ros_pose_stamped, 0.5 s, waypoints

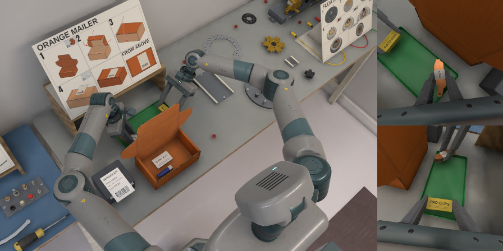R 685 -222 45, -7 59 -81, 99 11 0, 69. L 663 -30 44, -23 -27 -93, -76 65 0, 28. Base. Camera 40 347 1360, 34 -39 -86, -64 -76 9
right_pose: {position: {x: 0.6854, y: -0.2220, z: 0.0454}, orientation: {x: -0.634, y: -0.708, z: -0.206, w: 0.232}}
right_gripper: {position: 0.0687}
left_pose: {position: {x: 0.6632, y: -0.0300, z: 0.0439}, orientation: {x: 0.412, y: -0.893, z: 0.076, w: 0.164}}
left_gripper: {position: 0.0282}
base: {forward: 0.0000, left: 0.0000, turn_left: 0.000}

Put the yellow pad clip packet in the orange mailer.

right_pose: {position: {x: 0.6961, y: -0.2199, z: 0.0957}, orientation: {x: -0.723, y: -0.618, z: -0.235, w: 0.201}}
right_gripper: {position: 0.0587}
left_pose: {position: {x: 0.6313, y: 0.1201, z: 0.1411}, orientation: {x: 0.623, y: -0.761, z: 0.115, w: 0.141}}
left_gripper: {position: 0.0000}
base: {forward: 0.0001, left: 0.0001, turn_left: 0.000}
